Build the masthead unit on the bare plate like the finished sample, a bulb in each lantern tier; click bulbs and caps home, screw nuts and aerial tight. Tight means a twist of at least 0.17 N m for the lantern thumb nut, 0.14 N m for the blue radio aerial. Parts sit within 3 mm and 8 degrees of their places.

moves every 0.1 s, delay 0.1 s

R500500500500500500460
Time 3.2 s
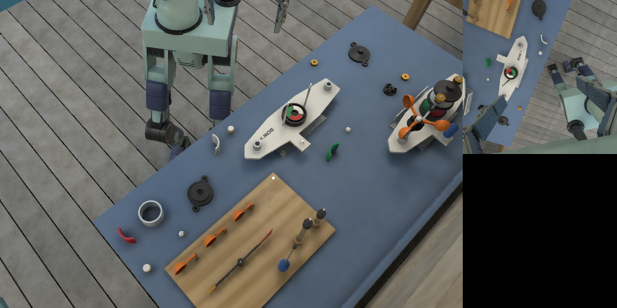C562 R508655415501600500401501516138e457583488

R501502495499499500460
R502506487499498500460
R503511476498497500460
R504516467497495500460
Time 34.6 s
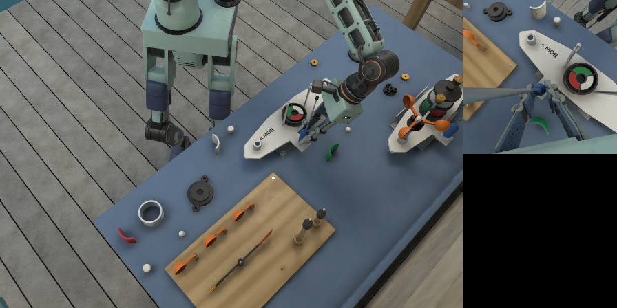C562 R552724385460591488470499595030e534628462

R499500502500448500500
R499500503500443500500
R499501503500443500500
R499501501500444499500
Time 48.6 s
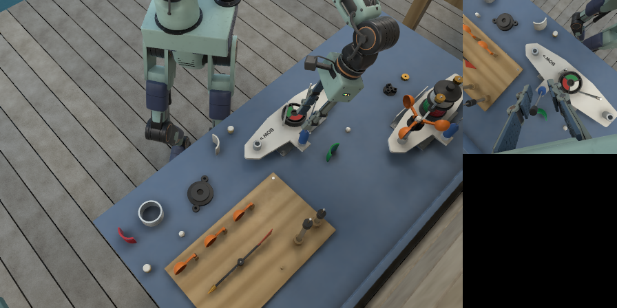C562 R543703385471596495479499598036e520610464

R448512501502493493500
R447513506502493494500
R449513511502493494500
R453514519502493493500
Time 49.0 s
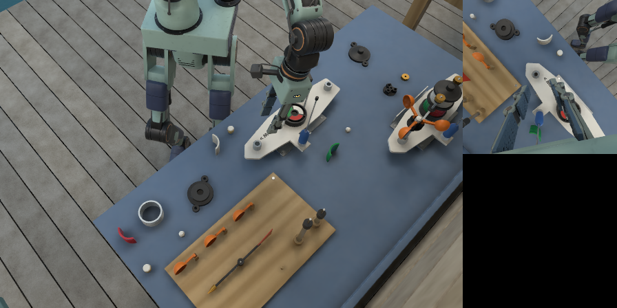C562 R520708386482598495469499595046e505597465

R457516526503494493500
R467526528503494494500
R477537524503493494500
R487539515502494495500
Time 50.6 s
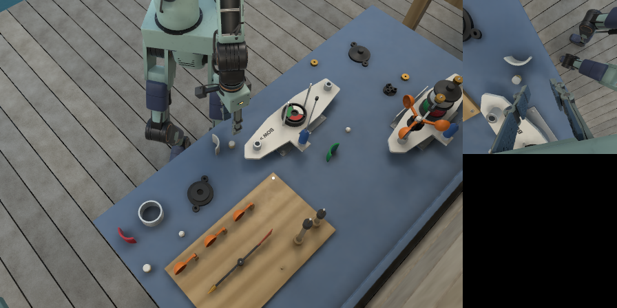C562 R500734401500600500453500588046e491594454

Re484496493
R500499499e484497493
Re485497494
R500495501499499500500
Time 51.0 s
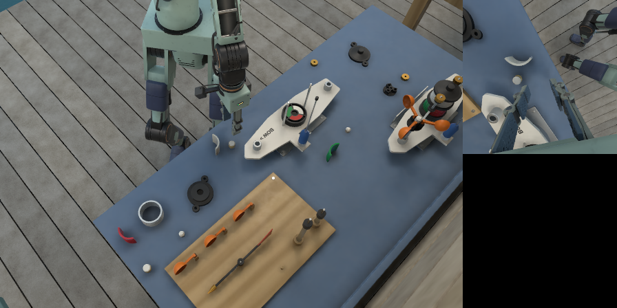C562 R500734400500600500453500588046e484593451

R501488503499497500500e487493507
R504483511500496500500e487490514
R507482520500495500500
R512487530500493500500
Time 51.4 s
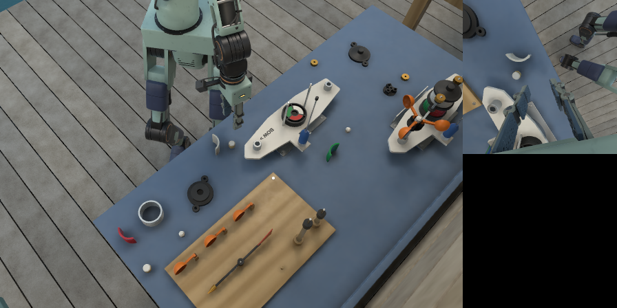C562 R502727405500600499448501585046e479589457

R515494537500492500500
R516501539500492500500
R516505539500492501500e495497511
R514509536500493501500e498499504
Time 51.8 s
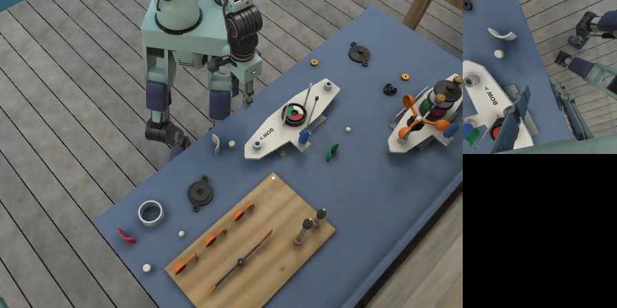C562 R509727422500600499438501578046e476586465

R511512528500494500500e504501499
R508514520501495499500e508502495
R505514510501497499500e509504492
R501510504501498500500
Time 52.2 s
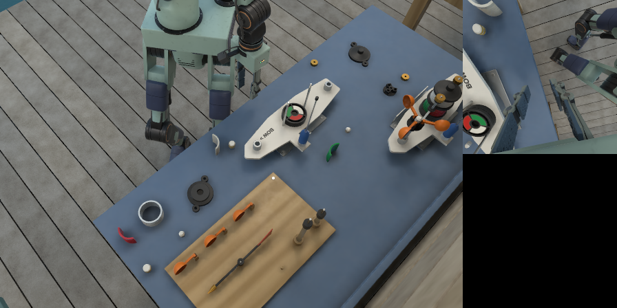C562 R513732431500600498433501574046e478587465

hold
hold
hold
hold
R501494500
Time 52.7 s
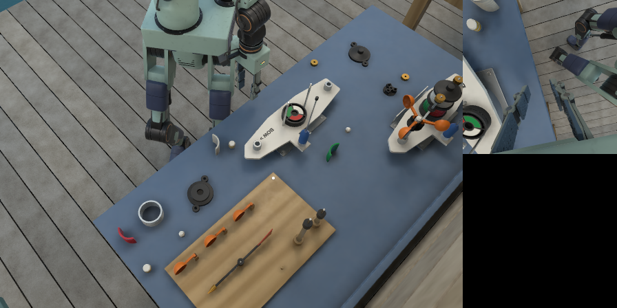C562 R513733431500600499432500573046e480588463

R500488500
R500483500
R499480500
R500483500
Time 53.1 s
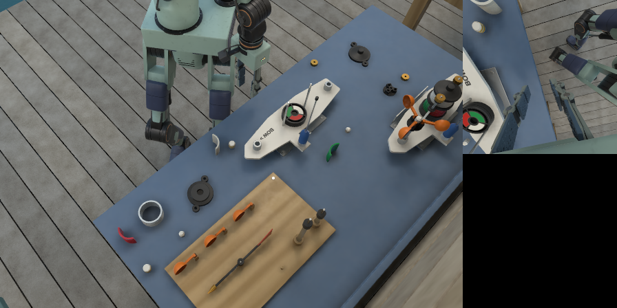C562 R513728431500600499432501573046e474585468

R500489500
hold
R500499500
hold
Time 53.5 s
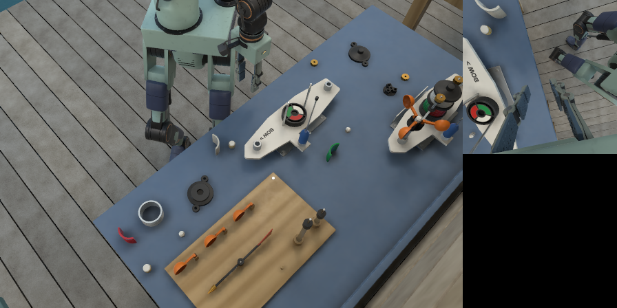C562 R513723431500600499432500573046e472585470

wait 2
Re496500496
hold
R499500499
Re497500497
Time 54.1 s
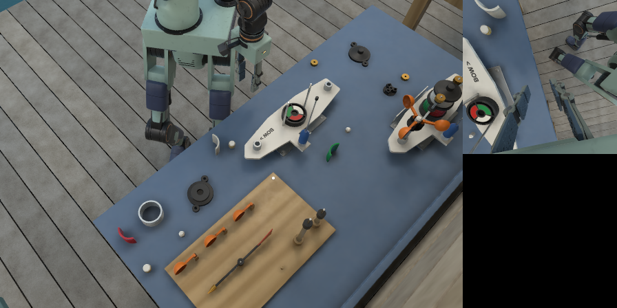C562 R513723431500600499432500573046e471585469

hold
hold
hold
B500500501
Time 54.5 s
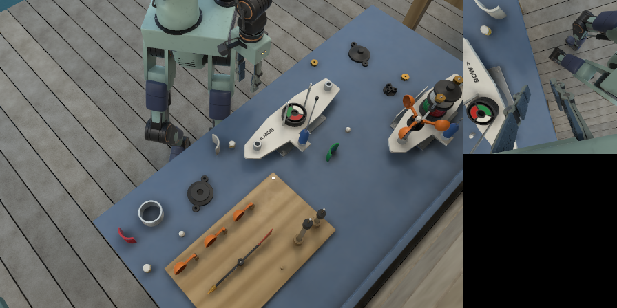C562 R513723431500600499432500573046e471585469

B500500508
B500500521
B500500536
B500500549
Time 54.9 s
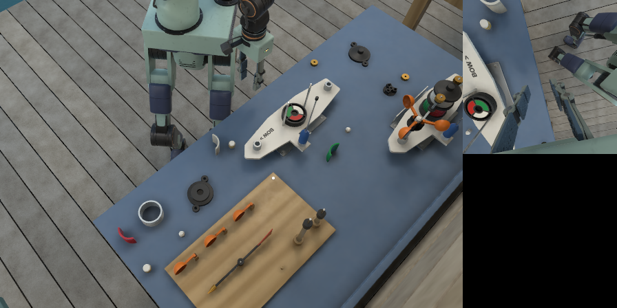C562 R517723435500600500427500569046e472585469

B500500560
B500500566
B500500571
B500500569
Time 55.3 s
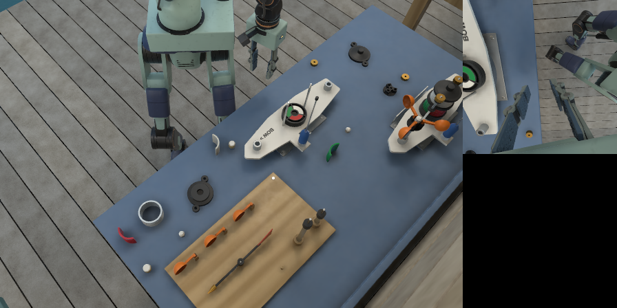C562 R525723445500600499417500555046e475585471

B500500566
B500500560
B500500550
B500500537
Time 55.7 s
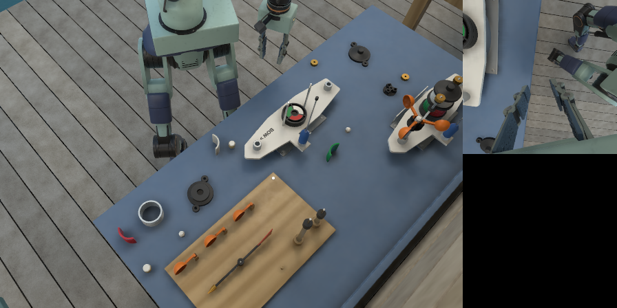C562 R533723459500600499407500538046e479585474

B500500522
B502500508
B510502501
B525504499
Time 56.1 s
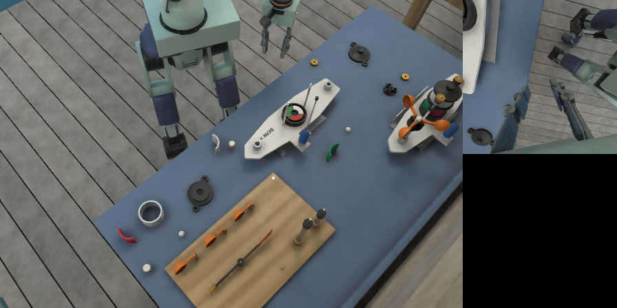C562 R535723463500600499405500533046e480585476

R501501498500500500500 B540506499
R501501498 B549507500
B549507500
B543506500
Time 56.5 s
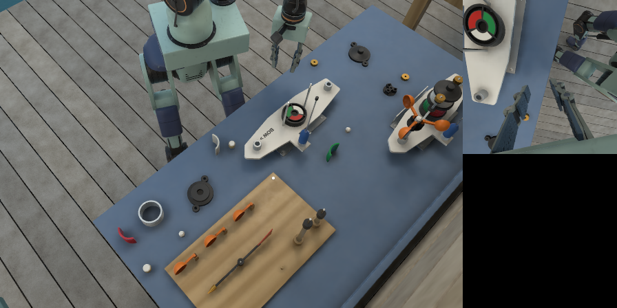C562 R544724444500600499406501533046e489585457

B530504500
B513502500
hold
hold
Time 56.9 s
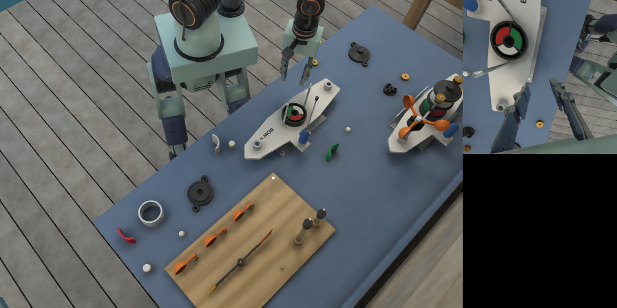C562 R548724437500600499406500533046e493585450

hold
hold
hold
R499491498
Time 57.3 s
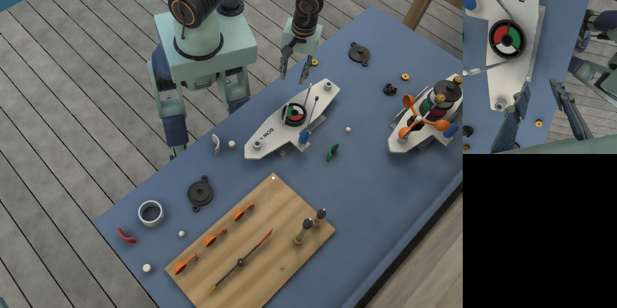C562 R548724437500600499406501533046e493585450

R496481495
R490474487
R484472478
R478475468
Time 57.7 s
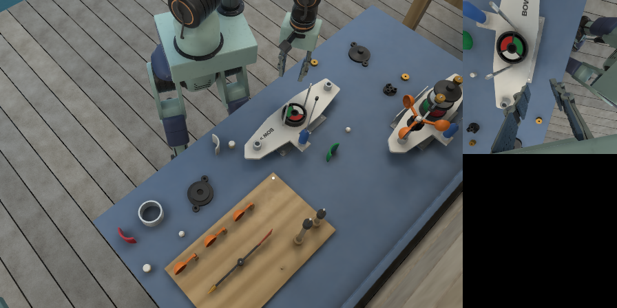C562 R544713431501600499406501533046e482583456

R472481462
R469487457
R468491456500499501500
R469495455
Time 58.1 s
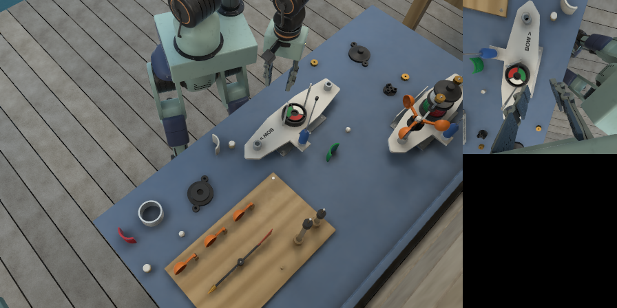C562 R530706413501600500405501532046e476583459

R469497455
R468499455500500501500
R469500455
R469502455
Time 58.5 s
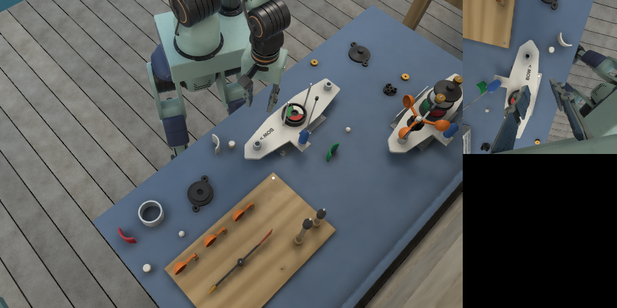C562 R516705394501600501405501532046e478583454

R468503454
R468504454
R468504454
R469505455499499501500
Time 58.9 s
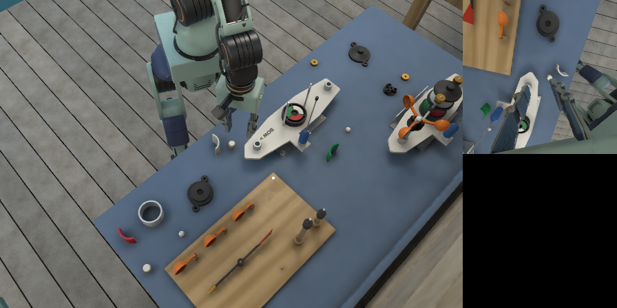C562 R504707376501600500405501532046e481584446

R469506454
R469506454
R469506455500500500500
R468507455
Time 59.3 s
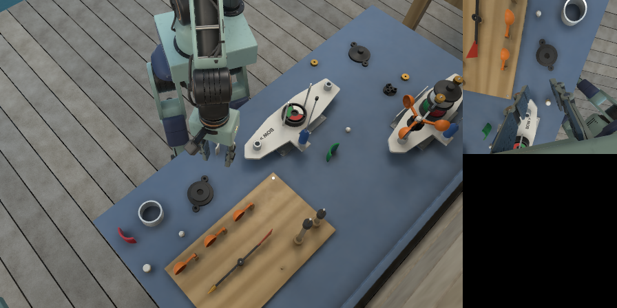C562 R489709356501600501405500531046e484587431

R469508455
R469508455
R469508455
R469510455
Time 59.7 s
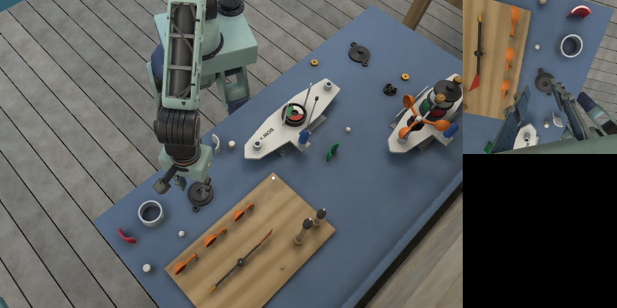C562 R475712337501600501405500531046e484595414

R470512456
R469513456
R469515456
R471518457
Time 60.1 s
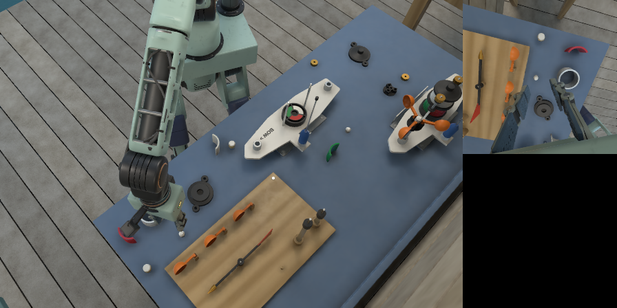C562 R459719315501600501405500531046e477611393

R472522459499499501500
R477525466
R483526475
R490523485
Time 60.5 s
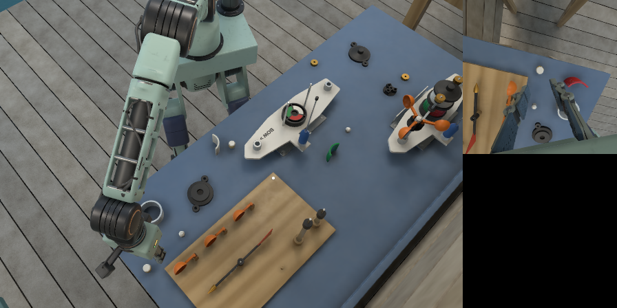C562 R449728302500600502404500530046e472624382

R496518492
R499510497
hold
hold
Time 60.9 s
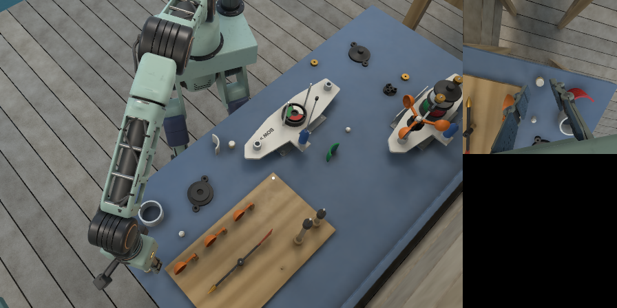C562 R447734299500600501405500530046e470632378

hold
R499504498499500500485
R498509496499499500500
R498512497
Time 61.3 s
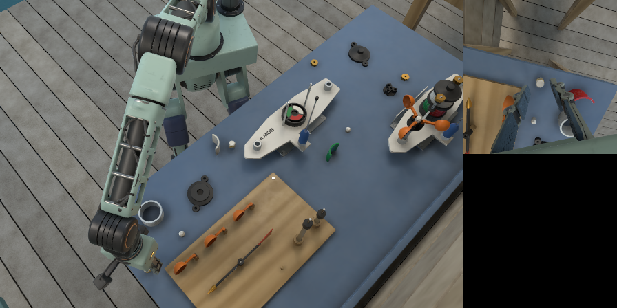C562 R447736298500600500404500529038e469633377

R499513499
R500511500
R501507500
R500503499
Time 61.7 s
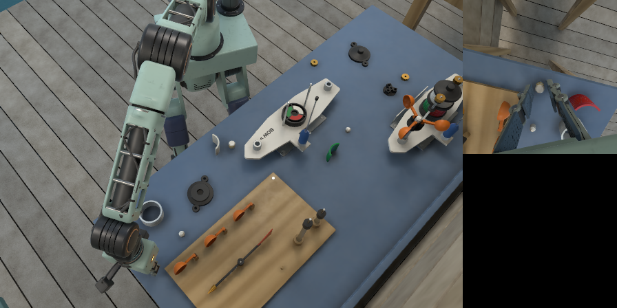C562 R447740298500600500404500529031e469635376

R500502500
hold
hold
hold
R500500500500500500469
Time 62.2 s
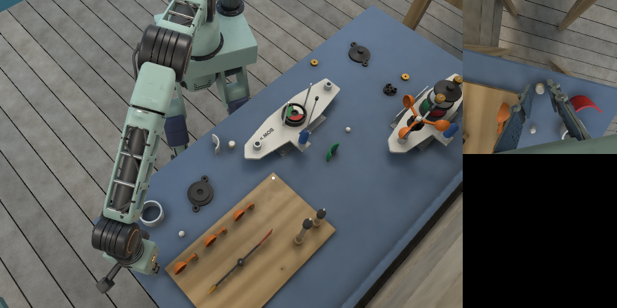C562 R447741298500600500404500529031e469635376

hold
hold
hold
hold
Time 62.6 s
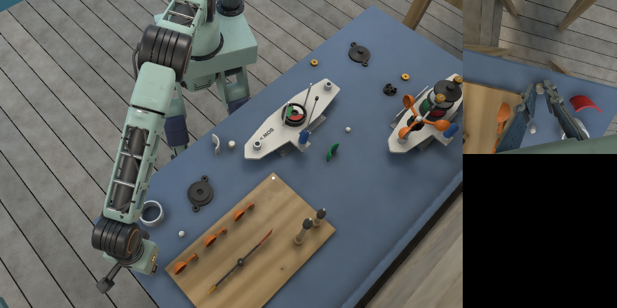C562 R447741298500600500404500529018e469635376

hold
hold
hold
R501491501
